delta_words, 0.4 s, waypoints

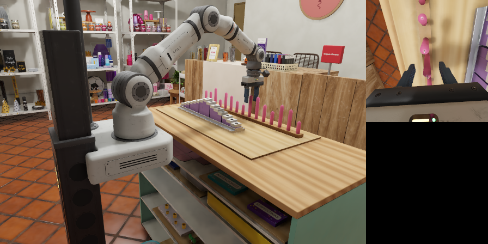R 351 294 1280, 0 100 1, -86 0 -52, 54. Base. Camera 409, 0 31 95, 100 -1 0

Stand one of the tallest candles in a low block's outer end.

R right 0 close 44 B500500500
